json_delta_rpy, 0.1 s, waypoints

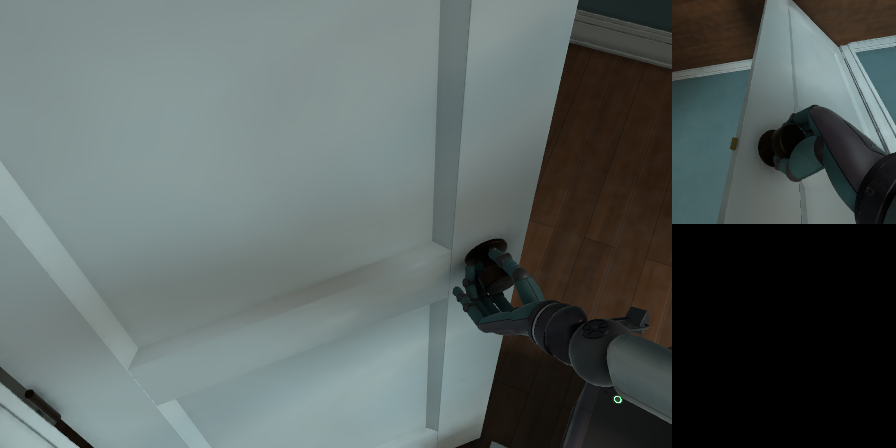R 396 -259 963, 3 -100 -1, 36 2 -93, 19, tips 14 28 122, 22 67 124, 3 57 123, -12 60 122, -28 88 110. Camera 706 208 1969, -11 -52 -85, -94 34 -8

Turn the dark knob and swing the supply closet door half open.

{"arm": {"position": {"x": -4.9, "y": -0.8, "z": -0.1}, "rotation": {"roll": -0.2, "pitch": 0.2, "yaw": -0.3}, "grip": 0.24, "thumb": {"thumb_x": -1.0, "thumb_y": -3.0, "thumb_z": 0.0}, "index": {"index_x": 1.0, "index_y": 3.0, "index_z": 0.0}, "middle": {"middle_x": 1.0, "middle_y": 4.0, "middle_z": 0.0}, "ring": {"ring_x": 0.0, "ring_y": 4.0, "ring_z": 0.0}, "little": {"little_x": 0.0, "little_y": 3.0, "little_z": -1.0}}}
